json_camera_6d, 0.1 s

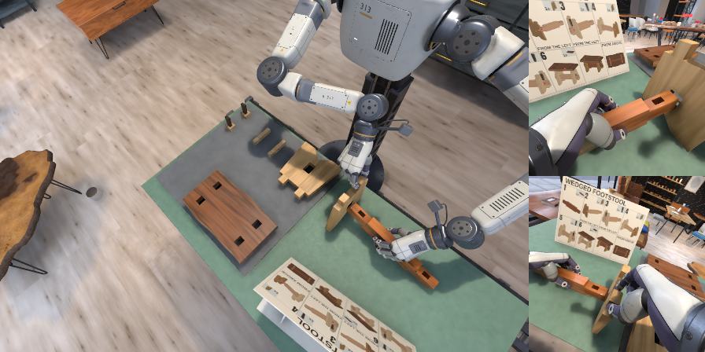R 289 15 823, 33 63 71, -69 67 -28, 11, tips 15 29 124, 16 64 124, 6 45 63, -10 43 56, -22 42 51. L 369 190 863, -31 -4 95, 77 -59 23, 24, tips 15 -26 124, 21 -65 126, 4 -65 125, -12 -64 121, -28 -63 109. Base. Camera 946, -10 -46 -88
{"right": {"position": [0.289, 0.015, 0.823], "rotation": [0.650, 0.393, -0.651, -0.687, 0.671, -0.281], "gripper": 0.011, "thumb": [0.015, 0.029, 0.124], "index": [0.016, 0.064, 0.124], "middle": [0.006, 0.045, 0.063], "ring": [-0.010, 0.043, 0.056], "little": [-0.022, 0.042, 0.051]}, "left": {"position": [0.369, 0.190, 0.863], "rotation": [-0.555, -0.803, -0.215, 0.772, -0.594, 0.226], "gripper": 0.024, "thumb": [0.015, -0.026, 0.124], "index": [0.021, -0.065, 0.126], "middle": [0.004, -0.065, 0.125], "ring": [-0.012, -0.064, 0.121], "little": [-0.028, -0.063, 0.109]}, "base": [0.000, 0.000, 0.000]}

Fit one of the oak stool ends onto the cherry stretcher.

{"right": {"position": [0.289, 0.017, 0.825], "rotation": [0.648, 0.394, -0.651, -0.687, 0.672, -0.277], "gripper": 0.000, "thumb": [0.021, 0.067, 0.106], "index": [0.023, 0.026, 0.104], "middle": [0.006, 0.045, 0.063], "ring": [-0.010, 0.043, 0.055], "little": [-0.022, 0.042, 0.051]}, "left": {"position": [0.364, 0.185, 0.867], "rotation": [-0.555, -0.804, -0.216, 0.773, -0.593, 0.225], "gripper": 0.009, "thumb": [0.017, -0.066, 0.105], "index": [0.020, -0.041, 0.116], "middle": [0.005, -0.054, 0.121], "ring": [-0.011, -0.057, 0.119], "little": [-0.027, -0.060, 0.108]}, "base": [0.000, 0.000, 0.000]}
